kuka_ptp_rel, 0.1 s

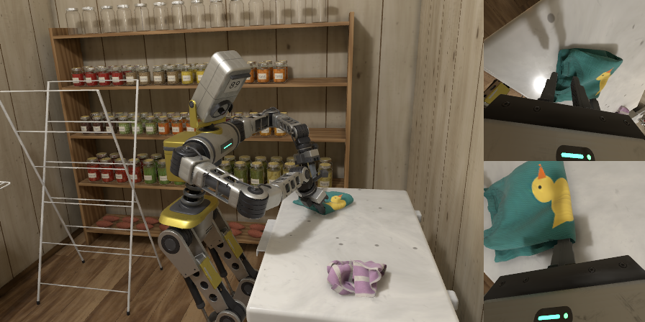R joints 74 22 -87 101 -119 58 -155, 462 65 868, 31 49 -82, 85 -53 0, 0. L joints 95 78 -97 130 -96 67 110, 385 249 921, 29 -22 -93, 78 -51 36, 27. Torso joints 367. Base. Camera 724 -1401 1535, -35 89 -30, 93 36 -4

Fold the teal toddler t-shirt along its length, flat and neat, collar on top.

L: PTP_REL {A1 -0.72, A2 0.98, A3 0.11, A4 -2.44, A5 1.70, A6 -2.04, A7 -5.79}
L: GRIP(30.5)
